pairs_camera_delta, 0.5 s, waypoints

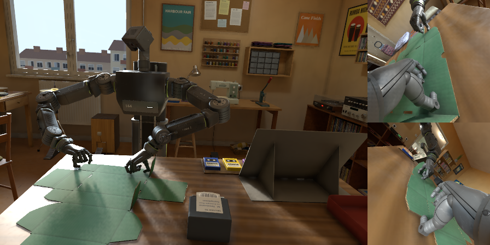R -430 191 1089, 37 93 5, 87 -32 -38, 32, tips 12 8 91, 13 69 92, 5 37 62, -9 33 55, -18 33 50. L -199 221 1076, -6 97 25, 96 -2 29, 30, tips 13 -10 91, 13 -68 91, 5 -37 62, -8 -34 55, -18 -33 50. Base. Camera 494, 6 -97 -25

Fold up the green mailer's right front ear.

R: position x=+5 y=-18 z=-6 rotation rx=-1.6 ry=+2.8 rz=-9.3 grip=-4 thumb thumb_x=+2 thumb_y=+3 thumb_z=-1 index index_x=+0 index_y=+0 index_z=+0 middle middle_x=+0 middle_y=+0 middle_z=+0 ring ring_x=+0 ring_y=+0 ring_z=+0 little little_x=+0 little_y=+0 little_z=+0 | L: position x=+0 y=+8 z=+2 rotation rx=+0.2 ry=+0.1 rz=+0.4 grip=-1 thumb thumb_x=-2 thumb_y=+0 thumb_z=+0 index index_x=+0 index_y=+0 index_z=+0 middle middle_x=+0 middle_y=+0 middle_z=+0 ring ring_x=+0 ring_y=+0 ring_z=-1 little little_x=+1 little_y=+0 little_z=+0 | base forward=+0 left=+0 turn_left=+0.0
